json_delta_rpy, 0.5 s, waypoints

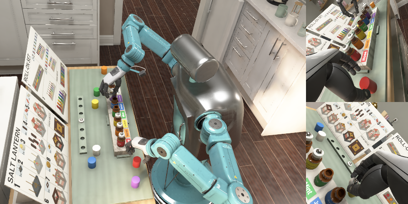R 511 -58 134, 7 2 -100, 94 33 7, 16, tips 15 30 124, 22 60 125, 4 62 125. L 431 250 74, 4 -6 -100, -64 77 -7, 50, tips 16 -14 124, 22 -79 125, 4 -79 126. Base. Camera 641 880 996, -25 -69 -68, -97 22 13

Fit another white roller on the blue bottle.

{"right": {"position": {"x": -23.7, "y": -0.9, "z": -5.4}, "rotation": {"roll": 0.1, "pitch": 0.3, "yaw": 1.2}, "grip": 0.01, "thumb": {"thumb_x": 0.7, "thumb_y": 10.8, "thumb_z": -3.2}, "index": {"index_x": -0.9, "index_y": -6.7, "index_z": -1.8}, "middle": {"middle_x": 0.0, "middle_y": -4.6, "middle_z": -1.9}}, "left": {"position": {"x": 0.5, "y": 0.2, "z": -0.3}, "rotation": {"roll": 0.1, "pitch": 0.0, "yaw": 0.0}, "thumb": {"thumb_x": 0.1, "thumb_y": -0.1, "thumb_z": 0.0}, "index": {"index_x": 0.1, "index_y": -0.2, "index_z": -0.4}, "middle": {"middle_x": -0.2, "middle_y": 0.4, "middle_z": -0.3}}, "base": {"forward": -0.1, "left": -0.1, "turn_left": 0.0}}
